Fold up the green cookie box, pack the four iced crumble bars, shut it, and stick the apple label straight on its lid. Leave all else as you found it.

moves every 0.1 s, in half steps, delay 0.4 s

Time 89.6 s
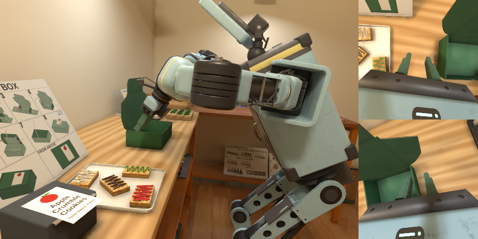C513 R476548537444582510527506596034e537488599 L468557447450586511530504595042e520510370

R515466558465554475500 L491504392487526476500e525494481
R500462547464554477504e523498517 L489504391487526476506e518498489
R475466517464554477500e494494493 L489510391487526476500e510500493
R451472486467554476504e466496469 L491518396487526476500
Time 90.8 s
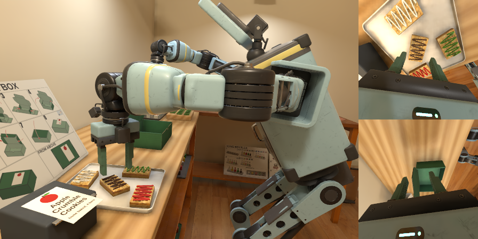C513 R466529548491596472599507493054e539490602 L463571392500600500575499567060e533513358

hold
hold
hold
R502500501 L502500501
hold
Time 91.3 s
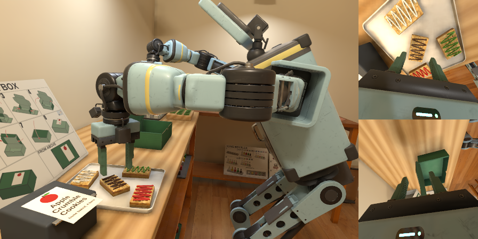C513 R463528546492594467599503483054e536491598 L464571392500600500575500567060e533513358

R502500501
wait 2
L495524502
L489550504
L492554503500498500500
L497542501
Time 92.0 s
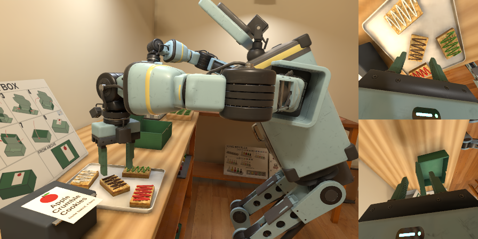C513 R464528547491594467599503483054e536491598 L464571392500600500575500567060e534513358

L500528500
L500518500
L500508500
hold
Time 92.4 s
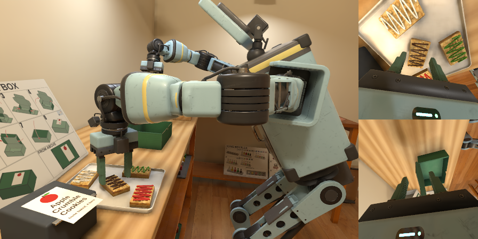C513 R464528547492594467599503483054e536491598 L462578392500600500574500567060e532515359

hold
L500500500500500500484
hold
hold
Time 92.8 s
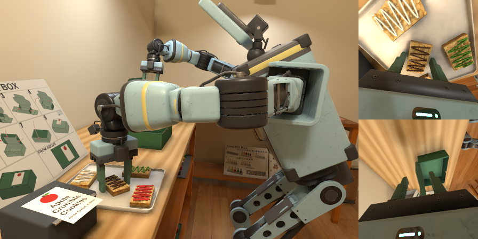C513 R464528547492594467599503483054e536491598 L462583392500600500574500567060e532516359

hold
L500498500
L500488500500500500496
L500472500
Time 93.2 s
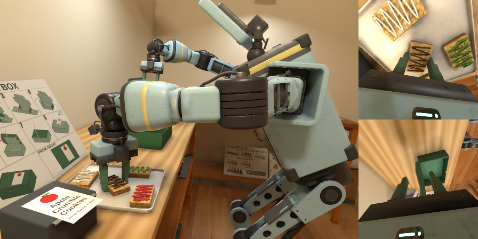C513 R464528547492594467599503483054e536491598 L462583392500600500574500567047e532516359

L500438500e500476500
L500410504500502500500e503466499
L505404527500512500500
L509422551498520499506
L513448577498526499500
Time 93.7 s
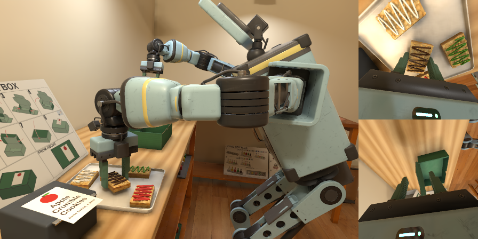C513 R464528547492594467599503483054e536491598 L462579392500600500574500567047e532516359

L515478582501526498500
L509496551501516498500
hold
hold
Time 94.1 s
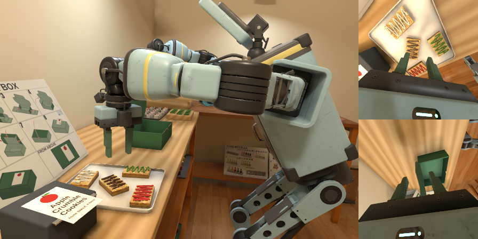C513 R464528547492594467599503483054e536490598 L464560400499600500580501560044e531510360

L495524469500488500508
L487550439500476500517
L484562424500472500500
L485556429502474501500
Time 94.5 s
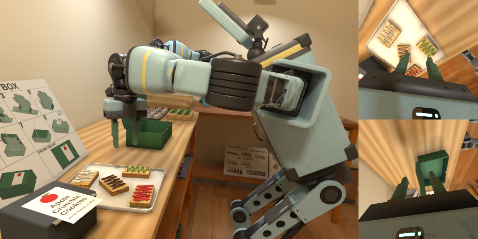C513 R464528547492594467599503483054e536490598 L465559409500600500586500551044e528509363

L492534456500484500500
L498512486
L500500500
hold
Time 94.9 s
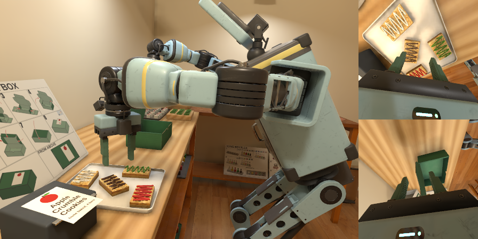C513 R464528546492594467599503483054e536490598 L463569396500600500577500564061e531512361

hold
hold
L498524499500502500500
L499546497500504500500
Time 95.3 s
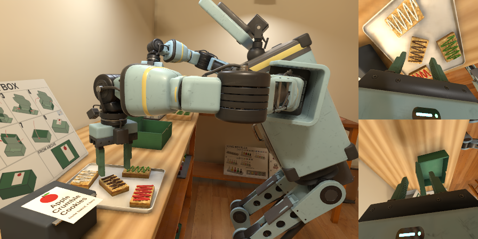C513 R464528547492594467599503483054e536490598 L462572393500600500573500568061e532514360

L501550498
L501538498
L500526500e503500499
L500514500
L499506502
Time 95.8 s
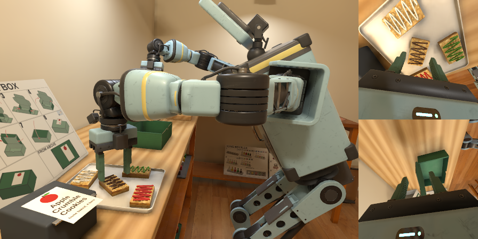C513 R464528547492594467599503483054e536490598 L462576392500600500574500567061e532515360

L500504500
hold
L500500500500500500483
hold
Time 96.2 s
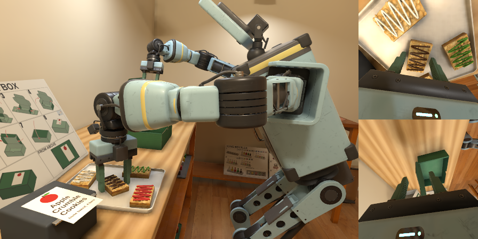C513 R464528547492594467599503483054e536490598 L462582392500600500575500567061e531516360

hold
hold
hold
L501500498500500500496
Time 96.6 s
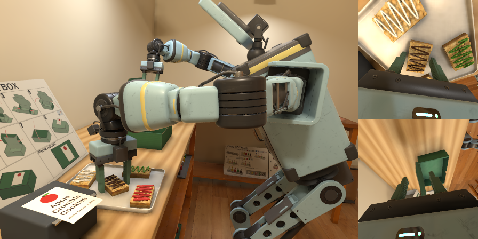C513 R464528547492594467599503483054e536490598 L462583392500600500575500567060e531516360

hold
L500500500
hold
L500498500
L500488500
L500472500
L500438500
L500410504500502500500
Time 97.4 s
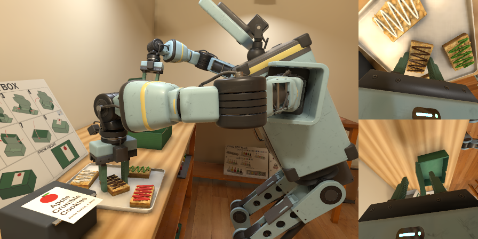C513 R464528547492594467599503483054e536490598 L462583392500600500575500567047e531516360

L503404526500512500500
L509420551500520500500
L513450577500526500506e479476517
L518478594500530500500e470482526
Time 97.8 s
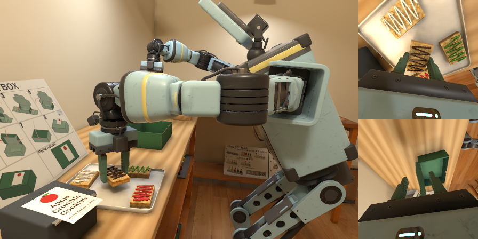C513 R464528547492594467599503483054e536490598 L462573392500600500575500567048e532515359

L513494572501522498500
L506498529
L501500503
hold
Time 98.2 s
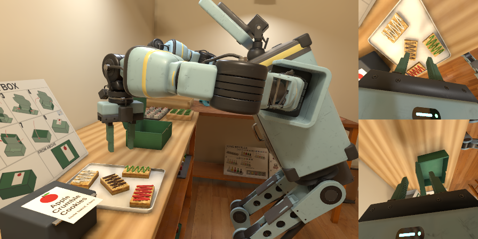C513 R464528547492594467599503483054e536490598 L464559405500600500584500554044e530510361

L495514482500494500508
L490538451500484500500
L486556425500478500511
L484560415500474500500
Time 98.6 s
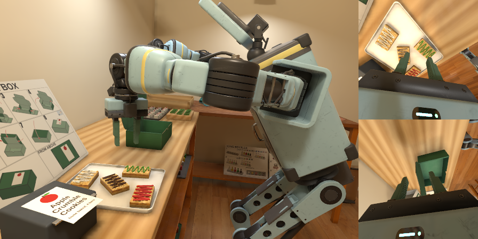C513 R464528546492594467599503483054e536490598 L466559411500600500588500548044e527509364

L487546434499480502500
L493522468499490502500
hold
hold
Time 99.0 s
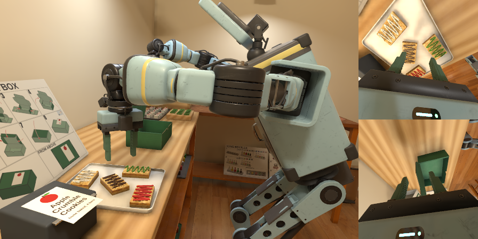C513 R464528547492594467599503483054e536490598 L463567400501600500581499558061e529512361

hold
hold
L499526502
L497548501
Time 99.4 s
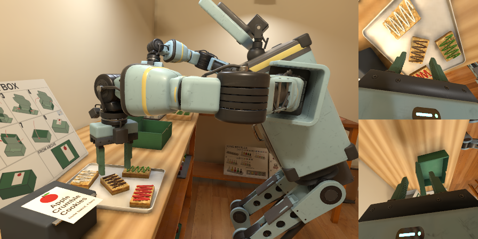C513 R464528547492594467599503483054e536490598 L462571394500600500577500564061e532514360

L498552499e496510503
L498538499e496504503
L500526500
L502516501
hold
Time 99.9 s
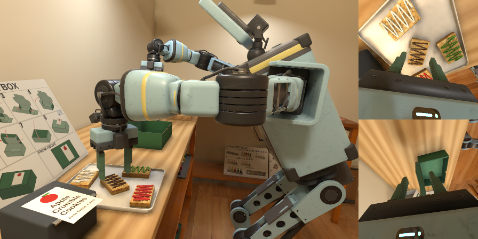C513 R464528547492594467599503483054e536490598 L462577394500600500577500564061e531516360

L500502500
L500500500500498500484
hold
L500500500500500500500
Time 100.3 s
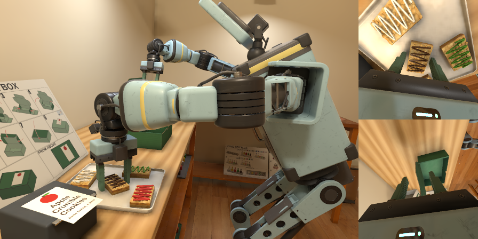C513 R464528547492594467599503483054e536490598 L462583394500600500577500564061e531517360

hold
L500498500
L500492500500500500496
L500484500
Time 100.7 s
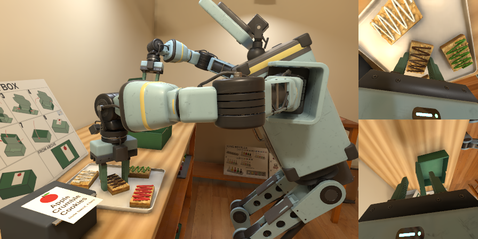C513 R464528547492594467599503483054e536490598 L462583394500600500576500564047e531517360

L500472500
L500464500
L500476500
L500492500
hold
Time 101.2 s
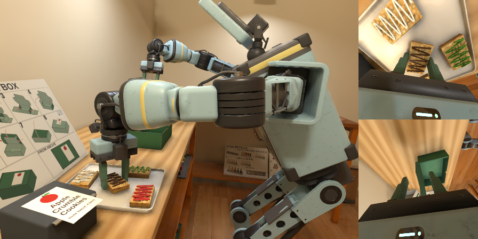C513 R464528547492594467599503483054e536490598 L462581394500600500577500564047e531516360

hold
hold
L500460515
L503424532500502500500
L507422556500510500500
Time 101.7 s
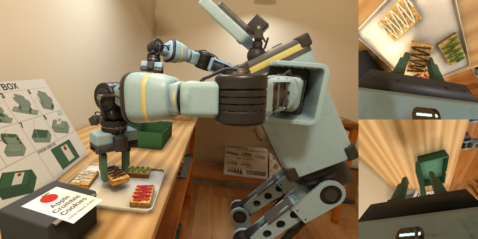C513 R464528547492594467599503483054e536490598 L462577394500600500577500564047e531515360

L514446575500520500500e478476519
L517468587500528500500e474478523
L518484594500532500500
L519492597501532498500
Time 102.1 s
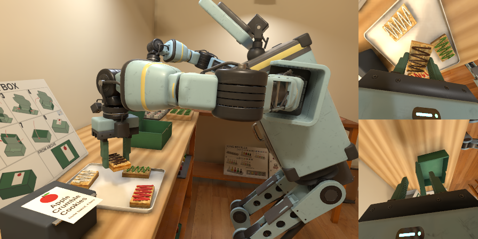C513 R464528547492594467599503483054e536490598 L462566398499600500577500563047e530513360

L519492597501532498500
L519494597500532500500
L521494598500532500500e460488548
L521494598500532500500e460484552
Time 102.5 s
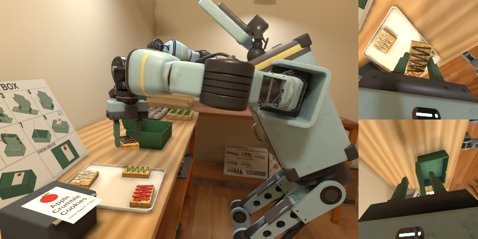C513 R464528547492594467599503483054e536491598 L466560417499600500589501546047e525509365

L519494597500532500500
L517496596502532501500
L517498596503532499500
L516502598501532498500
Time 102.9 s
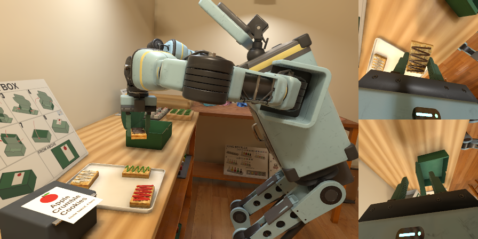C513 R464528547492594467599503483054e536491598 L470559438500600500597500523047e517508375

L516504598500530500500e467494575
L514506597500522500500e471494577
L514506597502514501500e474500580
L516510598500508500500e478504580
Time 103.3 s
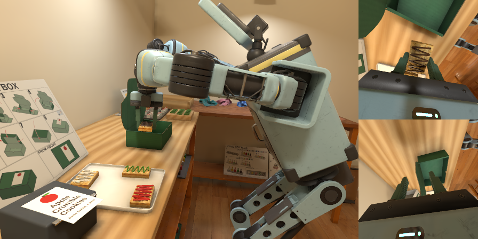C513 R464528547492594467599503483054e536491598 L474558459500600500600500499047e509506387

L513502599e483498585
L514506597e487500589
L514506597e493504587
L513506599e498504590
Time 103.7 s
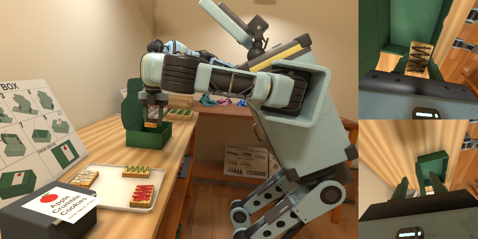C513 R464528547492594467599503483054e536491598 L477560480500600500599500485047e502506405

L515510591e502506585
L509502557e504500553
L504500520
hold
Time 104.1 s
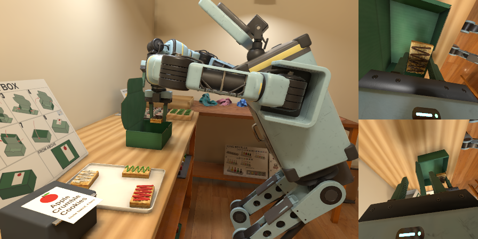C513 R464528547491594467599503483054e536490598 L481561501500600500599500484047e499506424

L499502497
hold
hold
hold
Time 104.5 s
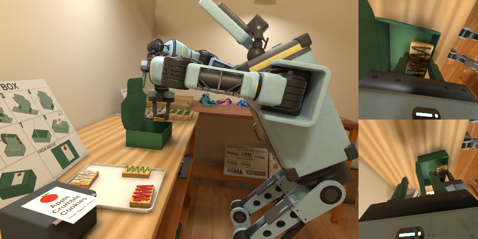C513 R464528547491594467599503483054e536490598 L482562512500600500599500484047e500507436

hold
L500534500
L500566500
L500576500
L499564502
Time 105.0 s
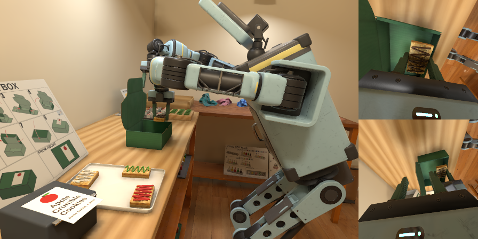C513 R464528547492594467599503483054e536490598 L482562511500600500599500484047e500507436

L500552504e500522509
L501540507
L502528505
L501518503500500500510
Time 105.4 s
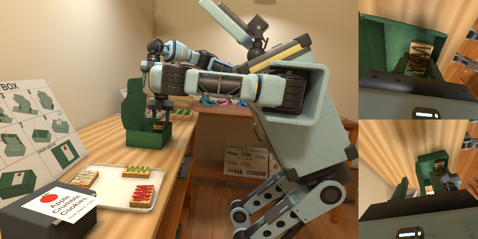C513 R464528547492594467599503483054e536490598 L482573511500600500599500484047e499513436

L499508502500500500507
hold
hold
hold
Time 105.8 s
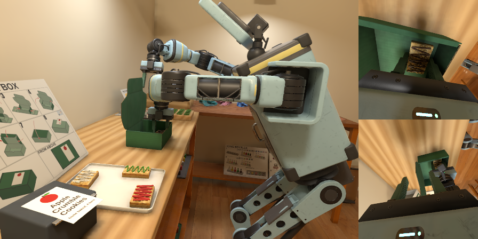C513 R464528547492594467599503483054e536490598 L482582512500600500599500484047e499517438

L500498500
L500492500
L500474500
L501452498
L501422498
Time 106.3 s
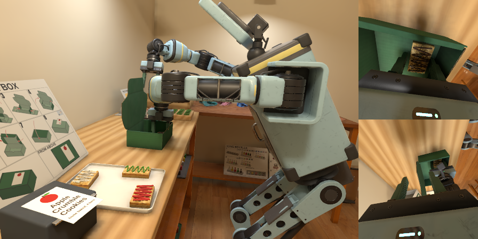C513 R464528547492594467599503483054e536490598 L482583513500600500599500484054e499518438

L499404493e501448487
L494410466e501444465
L491430434500500500500
L486462407
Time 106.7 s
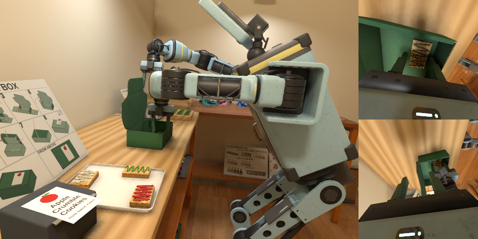C513 R464528547492594467599503483054e536490598 L482575513500600500599500484054e499515437

L484488393
L483500389
L483500389e517500398
L483500389e524498405
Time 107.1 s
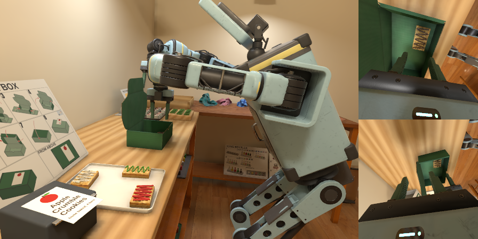C513 R464528547491594467599503483054e536490598 L481558503499600500599501484054e499505430

L485500389e529504405
L484498391500498500500e532500411
L488506388498496499503e539508417
L492496388500496500500e543506416
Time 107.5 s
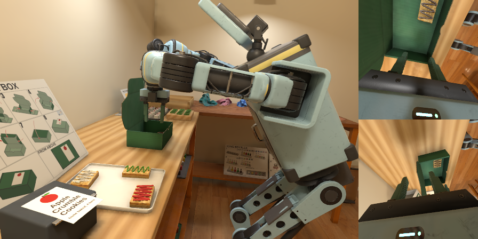C513 R464529547492594467599503483054e536491598 L477558479500600501599500484054e501505408

L503500389500496500500e550504415
L510502388498494499500
L514496390
L517500389498496499500
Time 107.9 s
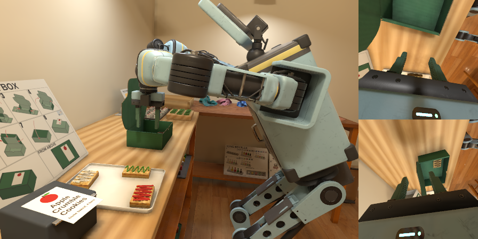C513 R463528547491594467599503483054e536491598 L474557455499600500599501486057e508506388

L517500389500494500503
L516500390500494500500e570506440
L517500389e571504447
L516500390498496499500e570506453
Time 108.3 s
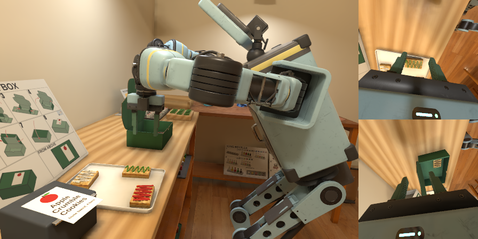C513 R464528547492594467599503483054e536491598 L476558431500600500599500489057e520508371

L517502389498494499500
L514502390500494500500
L516512395500494500500
L512544422
